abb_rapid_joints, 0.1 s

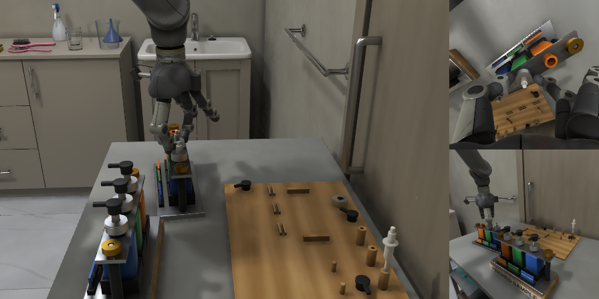R joints -57 30 -17 110 2 46 -57, 437 354 129, 1 3 -100, 25 97 3, 37, tips 0 -31 176, 30 122 159, 0 29 178, -30 122 159. Torso joints 832. Camera 748 -539 537, -20 89 -42, 98 22 0
MoveAbsJ [-56.8,30.0,-17.0,110.3,2.3,46.5,-56.6], vmax, fine, tool0;
g_MoveTo 37.1;
Set_thumb [0.0,-31.5,175.8];
Set_index [30.3,122.2,159.2];
Set_middle [0.0,29.0,178.0];
Set_ring [-30.3,122.1,159.4];
Set_torso [832.4];

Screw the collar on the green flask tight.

MoveAbsJ [-57.9,30.1,-18.3,110.3,3.1,46.5,-52.4], vmax, fine, tool0;
g_MoveTo 35.8;
Set_thumb [0.0,-29.0,175.8];
Set_index [30.3,125.5,156.0];
Set_middle [0.0,26.7,178.0];
Set_ring [-30.3,125.5,156.0];
